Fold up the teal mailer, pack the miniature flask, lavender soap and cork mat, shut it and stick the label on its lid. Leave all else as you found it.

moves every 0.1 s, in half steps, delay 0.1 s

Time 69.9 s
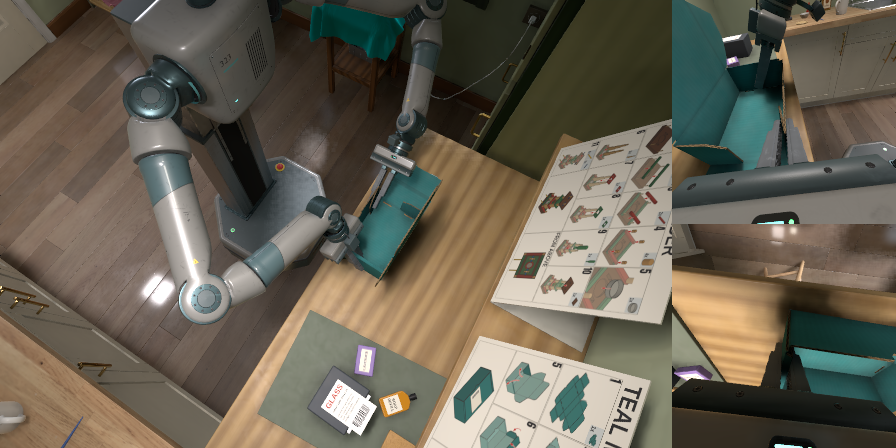C569 R517786327538589474555501583008e429709289 L526782372457553427415503552010e564715500

L498502498
L508500499503504504522
L530496522
L550496552502502502507
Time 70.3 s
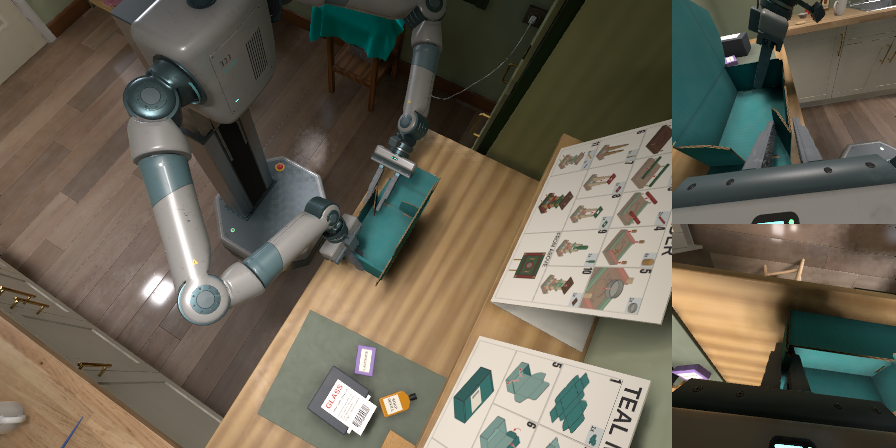C569 R518786327540588474554500584008e428709289 L526783372455553428415501553033e564716500

L565496578
L568494585
L551494563
L528496536
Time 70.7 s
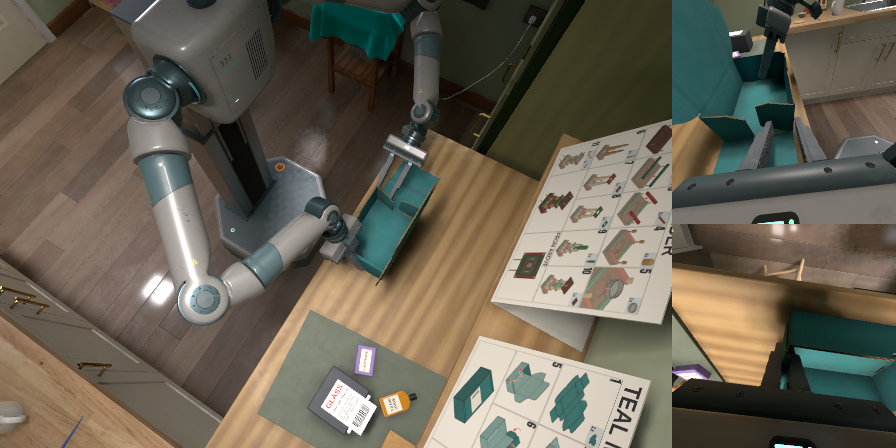C569 R518786327540588474554500584008e428709289 L537782384455553428415500553040e561718513

hold
hold
hold
hold
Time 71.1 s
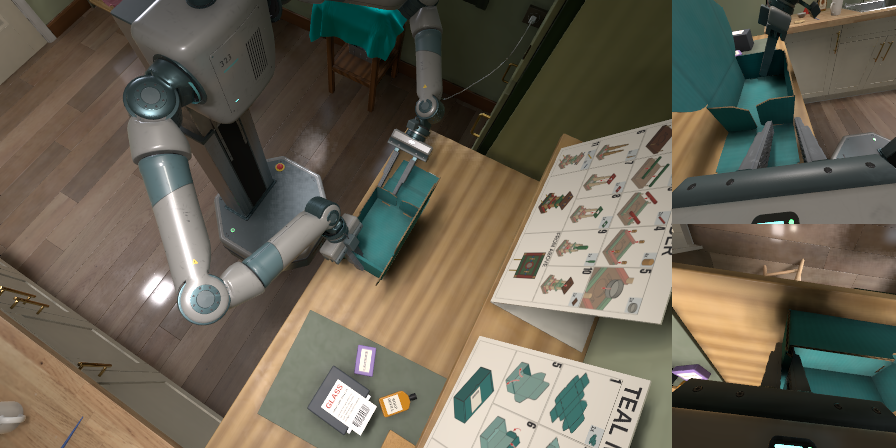C569 R518786327540588474554500584008e428709289 L538782386454553429416500554040e561718514

hold
R498506504500500500506
R495512505500502500500
R495512507
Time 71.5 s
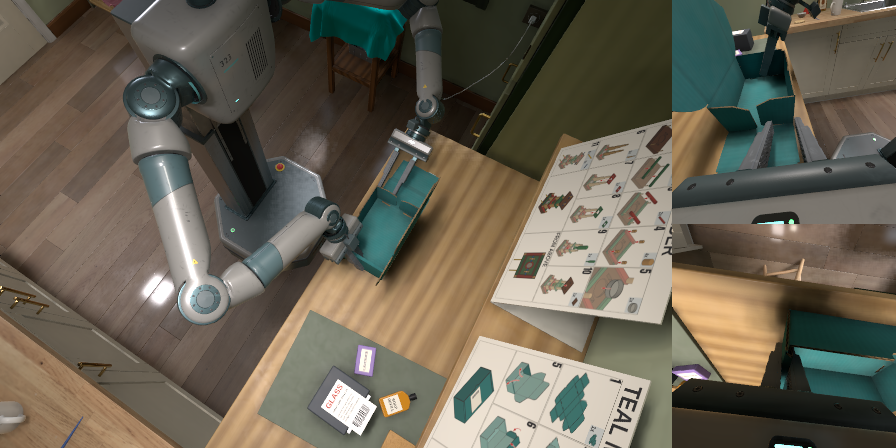C569 R518786327540588474554500584008e428709289 L538782386454553429416500554040e561718514

hold
hold
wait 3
L516490500496506485493
L534480498493514473485
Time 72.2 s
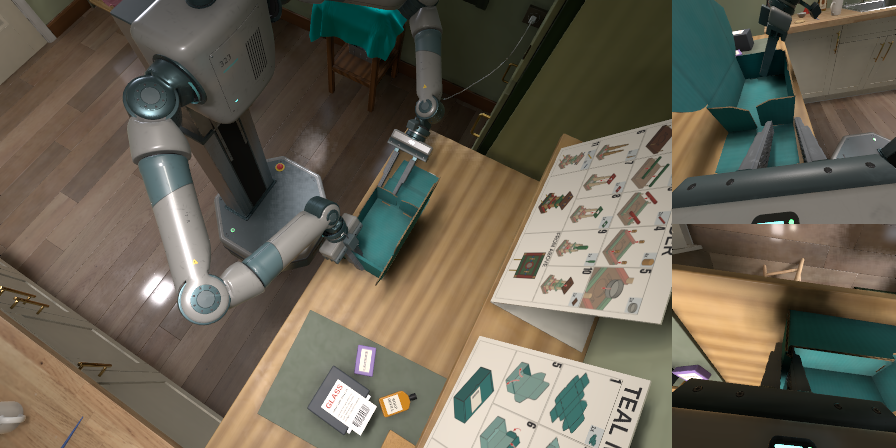C569 R518787327540588474554500584009e428710289 L538782386454553429416500554039e561718514

L551472498491520461500
L557468499489522456492
L557468499489522454500
L557468497489522454493e513466490
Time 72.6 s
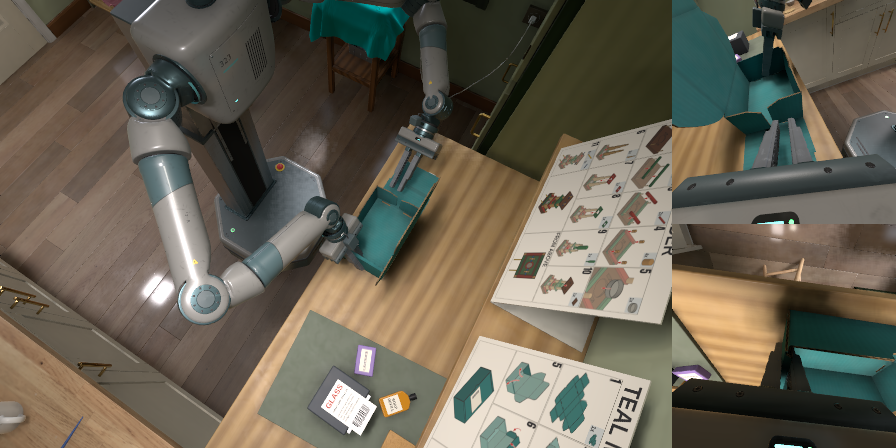C569 R518787327540588474554500584009e428710289 L546778385458558430423519561017e562714513

L553468496491522457500e514466488
L545468493491524457500e514466486
L524468487493526457500
L502468480495528457500
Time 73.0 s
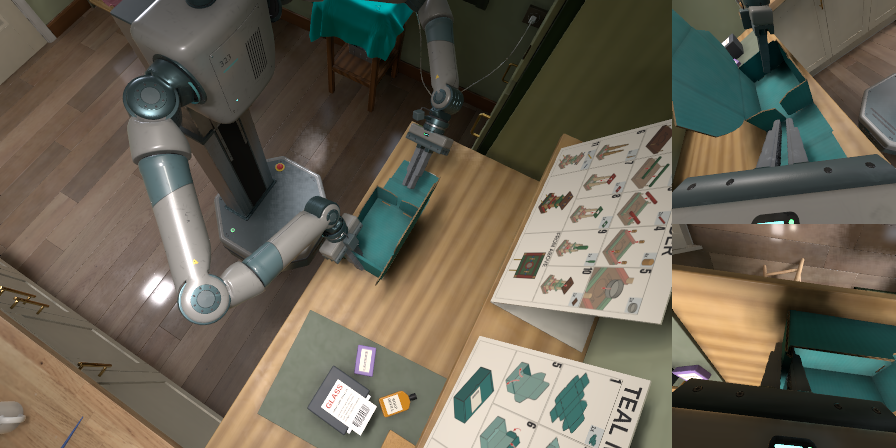C569 R518787327540588474554500584009e428710289 L554773385465564431439539568010e564709512

L483468474497528457500
L471466470499528458497
L467466470499528458500
L466466468499530460500
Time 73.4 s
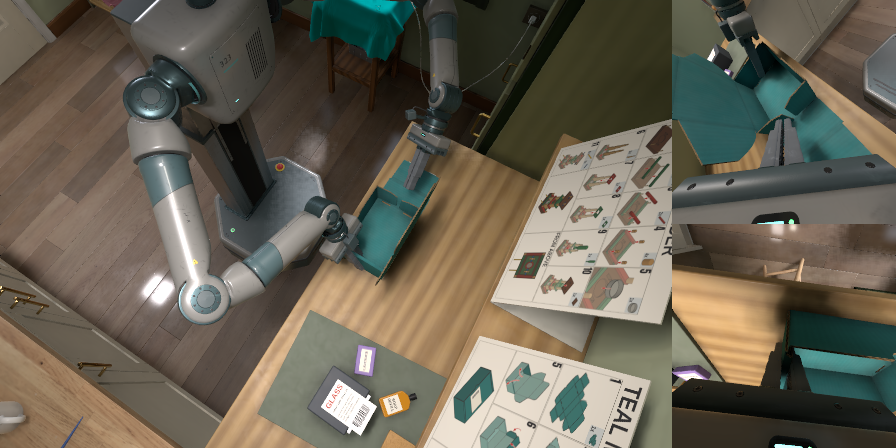C569 R518787327540588474554500584009e429710289 L552768380471571436464554576004e568701506

L465468470499530460500
L464466467499530460495
L465466470499530458500
L464468465499530460500
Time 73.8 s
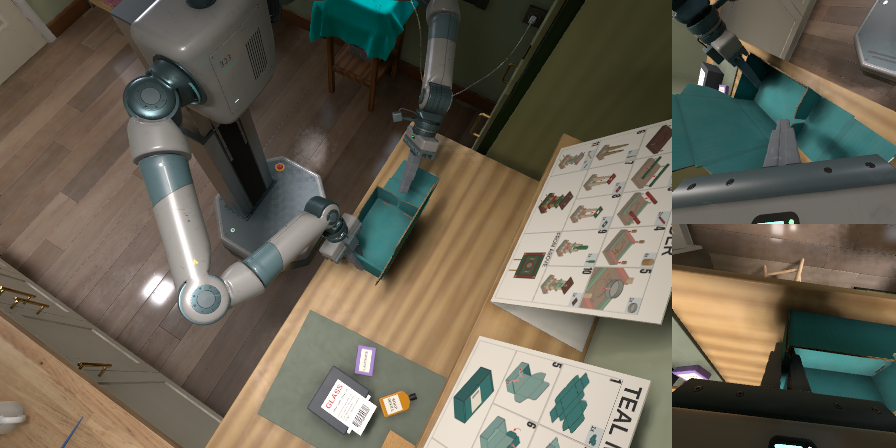C569 R518787327540588474554500584009e429710289 L547764375476576439486559579000e569697501

L461472453500530464500e507464424
L457480436502528468500e505468408
L452490412503528474500e499474377
L449500391503526478500
